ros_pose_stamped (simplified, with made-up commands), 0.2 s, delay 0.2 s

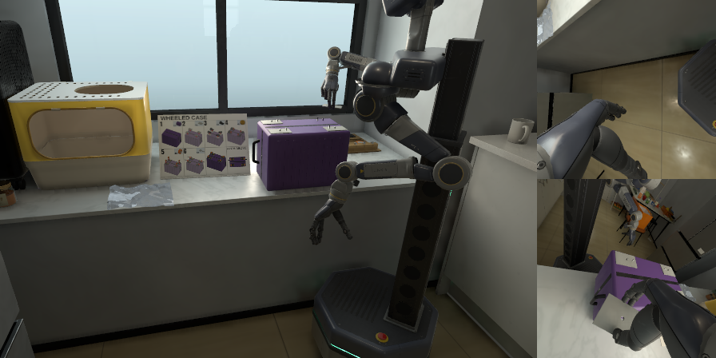R 427 -354 997, -3 -9 -100, -24 97 -8, 47, tips 15 15 124, 24 77 126, 7 78 125, -10 43 56, -22 42 51. L 127 305 705, -44 26 -86, -90 -4 44, 96, tips 15 12 123, 21 -106 124, 4 -106 125, -13 -107 122, -28 -104 102. Base. Camera -208 1329 1392, 46 -79 -41, -86 -51 3
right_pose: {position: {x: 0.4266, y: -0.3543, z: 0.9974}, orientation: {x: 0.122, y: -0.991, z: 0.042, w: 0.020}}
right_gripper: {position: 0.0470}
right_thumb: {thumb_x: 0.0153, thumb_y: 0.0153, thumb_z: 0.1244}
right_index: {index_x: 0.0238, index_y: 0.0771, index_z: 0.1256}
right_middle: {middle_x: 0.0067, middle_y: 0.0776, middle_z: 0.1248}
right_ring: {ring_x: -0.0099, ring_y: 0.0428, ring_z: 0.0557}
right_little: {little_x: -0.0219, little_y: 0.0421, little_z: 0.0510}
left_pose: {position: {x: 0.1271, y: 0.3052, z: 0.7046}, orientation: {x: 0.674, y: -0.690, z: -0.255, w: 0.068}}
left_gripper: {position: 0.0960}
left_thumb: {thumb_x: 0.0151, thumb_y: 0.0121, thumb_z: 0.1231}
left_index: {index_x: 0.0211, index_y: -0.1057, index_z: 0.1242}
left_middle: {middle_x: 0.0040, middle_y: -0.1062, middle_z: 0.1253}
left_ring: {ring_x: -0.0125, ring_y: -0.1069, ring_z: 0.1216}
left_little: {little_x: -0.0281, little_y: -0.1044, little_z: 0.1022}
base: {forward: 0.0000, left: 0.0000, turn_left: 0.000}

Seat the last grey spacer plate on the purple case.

right_pose: {position: {x: 0.4277, y: -0.2780, z: 0.9939}, orientation: {x: 0.334, y: -0.941, z: 0.053, w: 0.017}}
right_gripper: {position: 0.0319}
right_thumb: {thumb_x: 0.0173, thumb_y: 0.0313, thumb_z: 0.1224}
right_index: {index_x: 0.0230, index_y: 0.0702, index_z: 0.1249}
right_middle: {middle_x: 0.0064, middle_y: 0.0719, middle_z: 0.1236}
right_ring: {ring_x: -0.0100, ring_y: 0.0430, ring_z: 0.0553}
right_little: {little_x: -0.0216, little_y: 0.0422, little_z: 0.0511}
left_pose: {position: {x: 0.1275, y: 0.3054, z: 0.7036}, orientation: {x: 0.674, y: -0.690, z: -0.255, w: 0.069}}
base: {forward: -0.0001, left: 0.0000, turn_left: 0.000}
